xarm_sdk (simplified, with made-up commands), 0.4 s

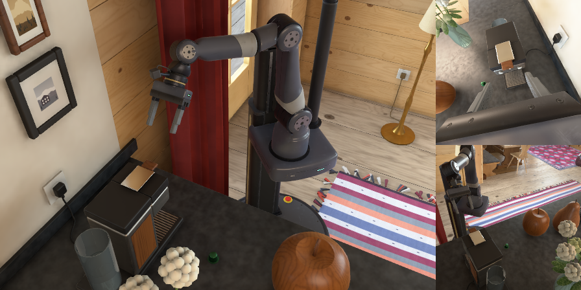R 220 -522 359, 48 -46 -75, -70 -71 0, 71. Camera 1205 -635 1177, -71 20 -68, 29 96 -1
arm.set_servo_cartesian([219.9, -522.2, 358.7, -179.8, -41.7, -44.5])
arm.set_gripper_position(550)

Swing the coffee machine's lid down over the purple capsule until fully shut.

finish()
